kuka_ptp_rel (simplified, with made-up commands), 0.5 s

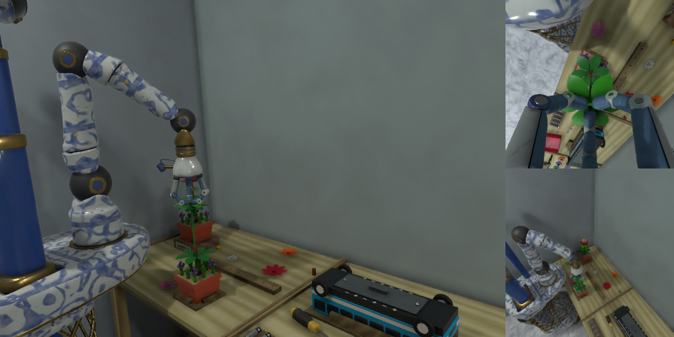R joints 16 -6 -33 135 -4 50 -28, 238 -209 304, 0 1 -100, 96 -30 0, 9, tips 0 -12 132, 11 7 132, -11 6 132. Torso joints 578. Base. Camera -552 -942 599, 83 53 -18, 53 -85 -6

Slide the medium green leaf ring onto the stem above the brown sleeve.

PTP_REL {A1 -0.38, A2 1.49, A3 -0.38, A4 1.21, A5 0.61, A6 -2.95, A7 -3.36}
GRIP(0.0)
